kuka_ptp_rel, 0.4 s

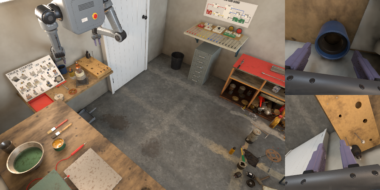R joints -30 8 -8 126 32 -95 -1, 250 -264 276, 0 0 -100, 34 94 0, 35. L joints 9 -2 -20 61 5 -61 16, 468 121 104, 17 0 -99, 0 100 0, 94. Torso joints 728. Base. Camera -1250 753 1266, 45 -54 -72, -76 -65 1

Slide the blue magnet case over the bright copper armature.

R: PTP_REL {A1 -0.03, A2 -0.08, A3 0.21, A4 0.04, A5 -0.02, A6 -0.04, A7 -0.20}
L: PTP_REL {A1 1.02, A2 -0.43, A3 0.15, A4 -2.80, A5 -0.14, A6 1.71, A7 0.08}
